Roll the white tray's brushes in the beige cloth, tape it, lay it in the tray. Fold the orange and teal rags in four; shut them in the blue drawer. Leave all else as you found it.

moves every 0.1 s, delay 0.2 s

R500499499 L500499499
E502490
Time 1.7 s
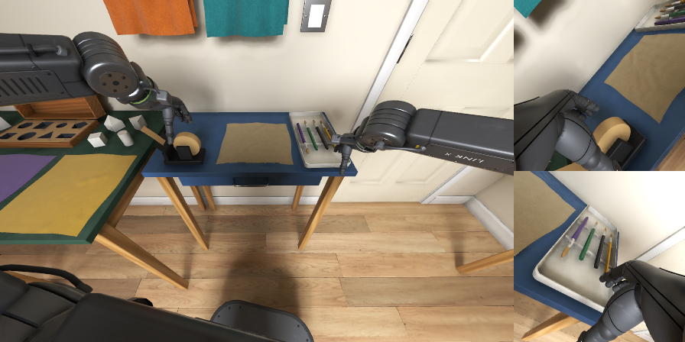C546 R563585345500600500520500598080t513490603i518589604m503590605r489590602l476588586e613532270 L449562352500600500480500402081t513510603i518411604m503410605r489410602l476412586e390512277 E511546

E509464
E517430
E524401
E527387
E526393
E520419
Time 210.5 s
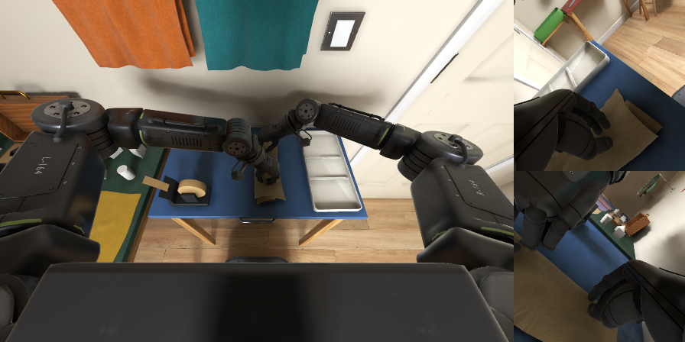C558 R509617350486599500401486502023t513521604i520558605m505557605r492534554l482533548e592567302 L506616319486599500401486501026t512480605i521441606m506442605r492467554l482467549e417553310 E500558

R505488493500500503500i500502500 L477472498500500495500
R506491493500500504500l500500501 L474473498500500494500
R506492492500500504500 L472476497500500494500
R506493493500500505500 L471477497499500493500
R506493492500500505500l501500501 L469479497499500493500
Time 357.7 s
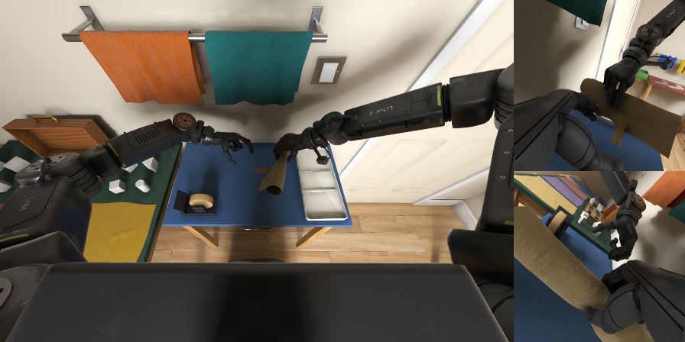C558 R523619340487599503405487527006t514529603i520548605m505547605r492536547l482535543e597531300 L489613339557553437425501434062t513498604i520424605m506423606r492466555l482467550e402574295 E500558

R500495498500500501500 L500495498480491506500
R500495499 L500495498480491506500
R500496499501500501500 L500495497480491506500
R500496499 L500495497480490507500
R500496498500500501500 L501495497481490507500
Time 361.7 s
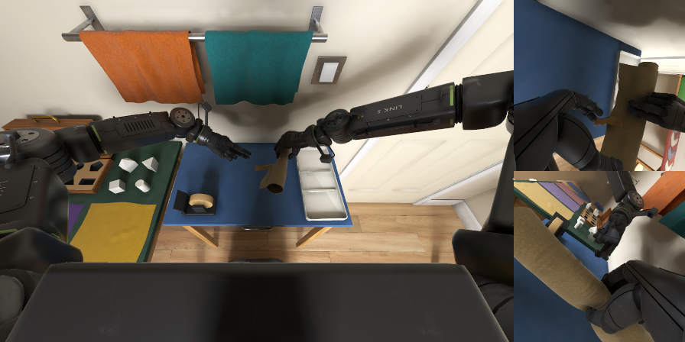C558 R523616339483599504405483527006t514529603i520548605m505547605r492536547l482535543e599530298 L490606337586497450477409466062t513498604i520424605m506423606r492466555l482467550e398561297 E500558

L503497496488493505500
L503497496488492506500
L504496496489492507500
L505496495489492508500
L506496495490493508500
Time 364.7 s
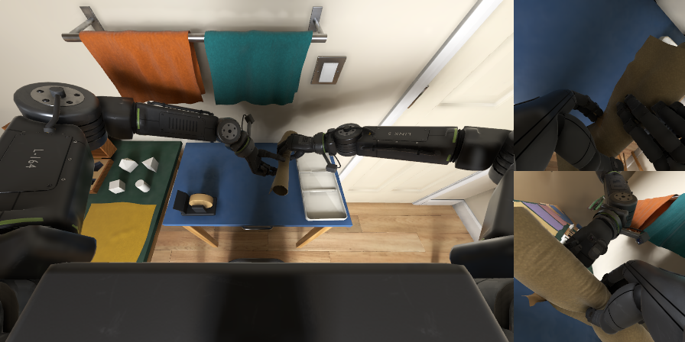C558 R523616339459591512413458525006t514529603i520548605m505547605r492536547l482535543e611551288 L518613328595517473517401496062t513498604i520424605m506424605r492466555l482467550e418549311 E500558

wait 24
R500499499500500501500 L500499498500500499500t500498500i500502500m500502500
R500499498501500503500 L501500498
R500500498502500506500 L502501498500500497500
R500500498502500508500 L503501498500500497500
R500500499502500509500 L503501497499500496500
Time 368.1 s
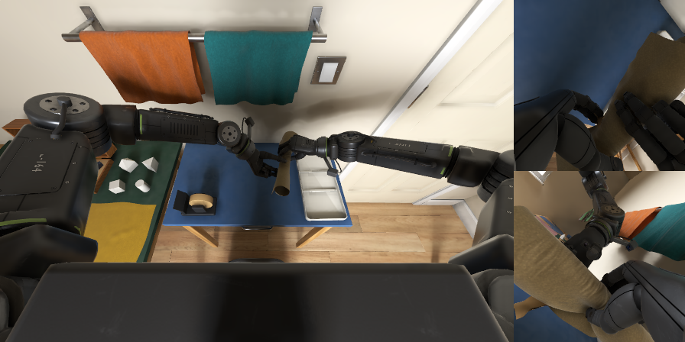C558 R523616339445582515421443523006t514529603i520548605m505547605r492536547l482535543e614564282 L520613327596509473509400498058t513496604i520425605m506426605r492466555l482467550e417555310 E500558

R501501498503501509500 L503500498499500495500
R500500499503501508500 L502500498499500496500
R500500499502501506500i498493498 L501500499499500497500
R500499499501500504500 L500500499499499497500
L500500499
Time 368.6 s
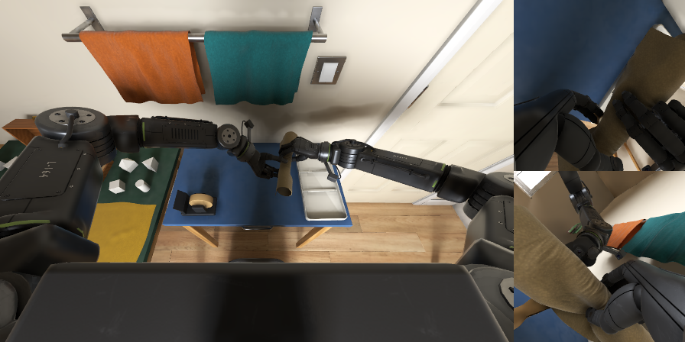C558 R524616339434573519430431520006t514529603i520548605m505547605r492536547l482535543e614572277 L521613327596502472502400499058t513496604i520425605m506426605r492466555l482467550e416560309 E500558

R499499499 L500499498500500499500
hold
hold
hold
L499500499
hold
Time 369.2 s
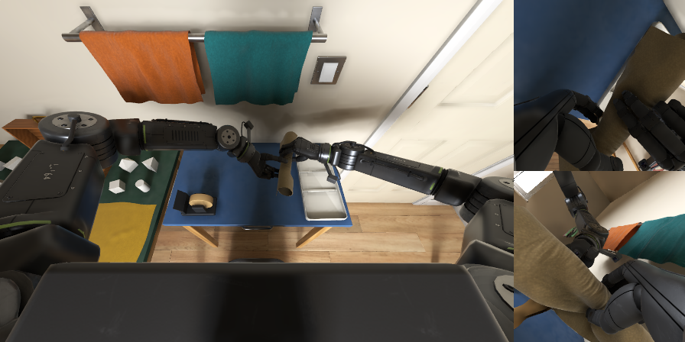C558 R524616339432571519432430520005t514529603i520547605m505547605r492536547l482535543e614573277 L521613327596500473500400500058t513496604i520425605m506426605r492466555l482467550e416561308 E500558

hold
R499499499501500501500 L501500498499500498500
R499500499501500502500 L502500498498500495500
R500500499501500504500 L503501498498500491500
R500500499501500505500 L503502498497500488500
R500499499501500505500 L503503498497500486500
R499499499501500505500 L503503498496500485500
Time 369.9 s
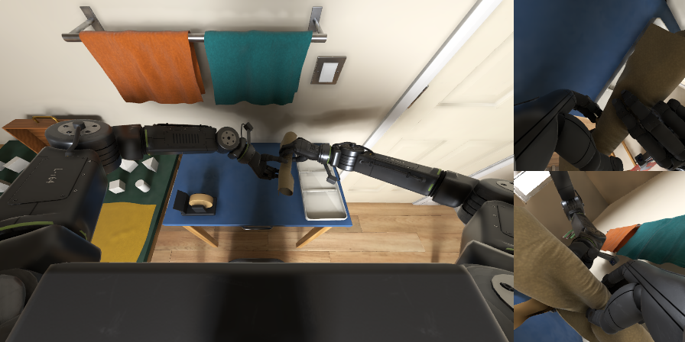C558 R524616339430568520435427519005t514529603i520547605m505547605r492536547l482535543e614574277 L522614327596491473492400502058t513496604i520426605m506426605r492466555l482467550e415568306 E500558

R499500499502500504500 L503503498496500484500
R500500499501500504500 L502502498495500484500
R500500499501500503500 L501502498496499485500
R500500499501500503500 L500502498497499487500e505530484
L500501498498499491500
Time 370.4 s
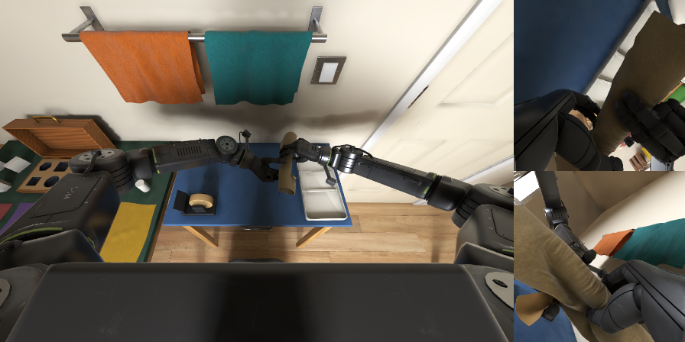C558 R524616340425563521439422518005t514529603i520547605m505547605r492536547l482535543e613577276 L524614326591468474470405509058t513496604i520426605m506426605r492466555l482467550e416582300 E500558

L500501499498500494500e505518490
R499499499
hold
L499499498500500499500m500499499
L499499498
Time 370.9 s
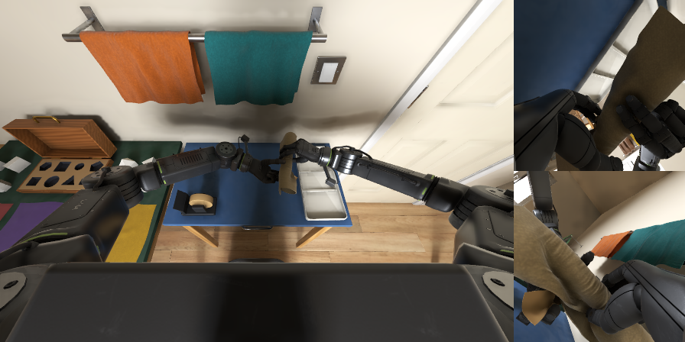C558 R524616340424562521441421517005t514529603i520547605m505547605r492536547l482535543e613578275 L524615327588460475461408511058t513496604i520426605m506426605r492466555l482467550e417589296 E500558

hold
hold
Lm500500501
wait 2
Lm500501500
hold
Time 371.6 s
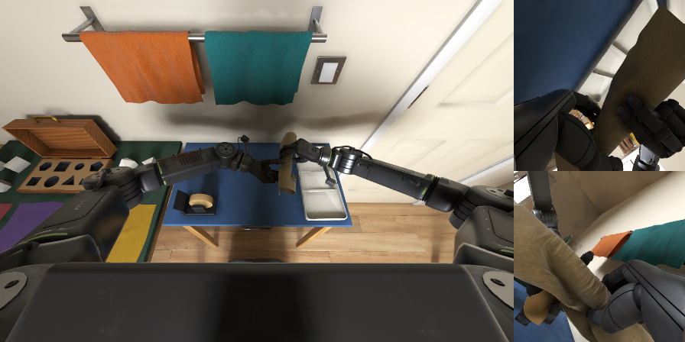C558 R524616340424562521441421517005t514529603i520547605m505547605r492536547l482535543e613578275 L524615326588459475461409511058t513496604i520426605m506425605r492466555l482467550e417590296 E500558

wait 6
Lt500494500i500505500m500505500
hold
Lt500494500i500505500m500505500
Lt500495500i500505500m500505500
Lt500495500i500505500m500505500
Li500505500m500505500
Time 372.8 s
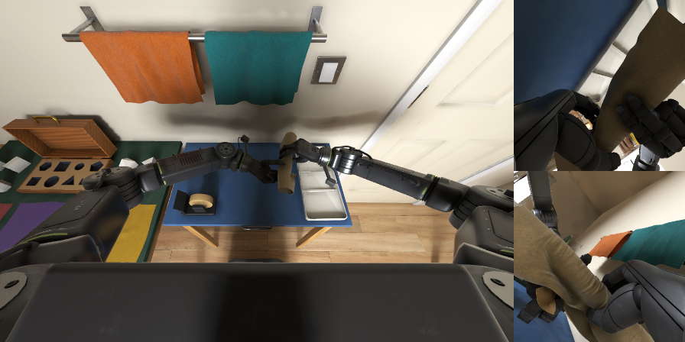C558 R524616340424562521441421517005t514529603i520547605m505547605r492536547l482535543e613578275 L524615326588459475461409511046t513490604i520431605m506431605r492466555l482467550e417590296 E500558

Lt500496500i500505500m500505500
Lt500496500i500505500m500505500
Li500505500m500505500
Lt500496500i500505500m500505500
Lt500496500i500505500m500505500
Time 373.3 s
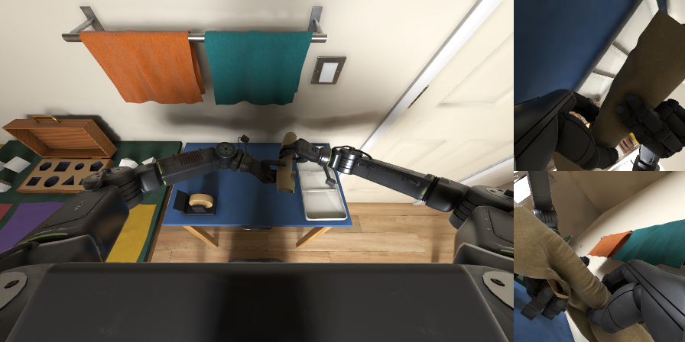C558 R524616340424562521441421517005t514529603i520547605m505547605r492536547l482535543e613578275 L524615326588459475461409511033t513485604i520439605m505439605r492466555l482467550e417590296 E500558

Lt500496500i500505500m500505500
Lt500495500i500506500m500506500
Li500506500m500506500
Lt500494500i500507500m500506500
Lt500498499i499507499m500507499
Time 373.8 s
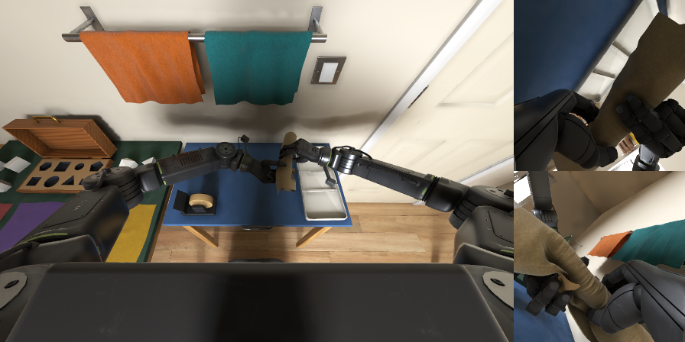C558 R524616339424562521441421517005t514529603i520547605m505547605r492536547l482535543e613578275 L524615326588459475461409511027t513484605i521445606m506444606r492466555l482467550e417590296 E500558

Li499508499m500507499
Li499508499m500507499
Lt500497500i499508499m500507499
Lt500497500i499504499m500507499
Li499502499m499507499
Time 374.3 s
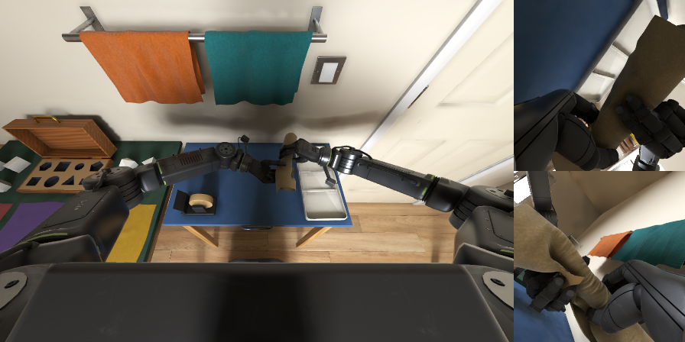C558 R523616339424562521441421517005t514529603i520548605m505547605r492536547l482535543e613578275 L524615326588459475461409511025t513487605i521450606m506450606r492466555l482467550e417590296 E500558

Lm499508499
Lt500492499i499505499m499504498
Lt500487498i499508498m500506496r500500499l500500499
Lt501481497i498511497m499508495r500500497l501500498
Li498511496m499509495
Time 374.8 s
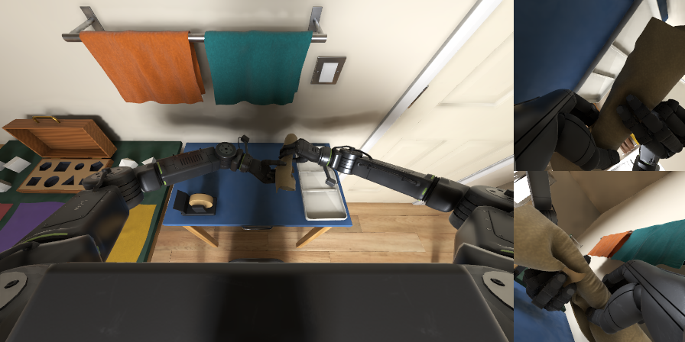C558 R523616340424562521441421517005t514529603i519548605m505547605r492536547l482535543e613578275 L524615326588459475461409511023t513487605i520451606m505452607r492466555l482467550e417590296 E500558

Lt501482497l501499498
Lm500509496r500500498l501500498
Lr500500498
Lr500500498l500500498
L498500500r500500498l500500498
Li498511497r500500498
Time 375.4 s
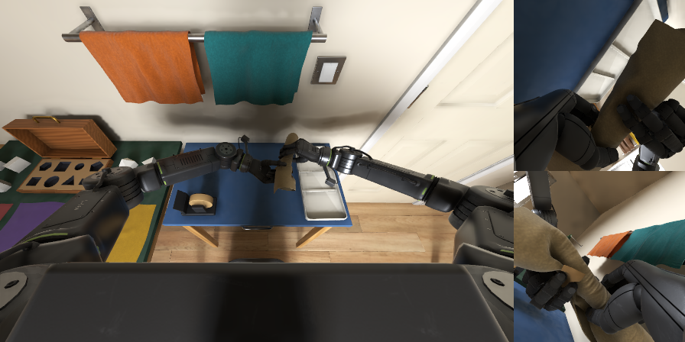C558 R523616340424561522441421517005t515529603i520548605m505547605r492536547l482535543e612578275 L524615326588459475461409511020t513486605i521452606m505453606r492466551l483467546e417590296 E500558

Lr500500498l500500498
Ri499492497 Lt501482497m499509496
Lm499509496r500499499l500499499
Lt501483496i497510496m499508496l500499499
L498500499t501482496r499499499
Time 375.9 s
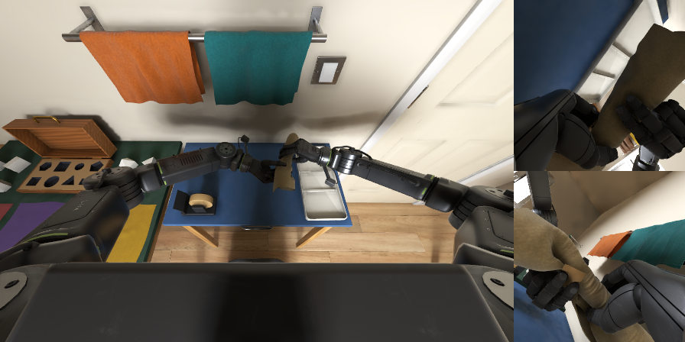C558 R523616340424562522441421517005t515529603i520548605m505546605r492536547l482535543e612578275 L524615327588459475461409511017t513484605i521453606m505455605r492466548l482467544e417590296 E500558

Ll500499499
Lr499499499
hold
R500499499500500500500 Li497511496m500509496
hold
hold
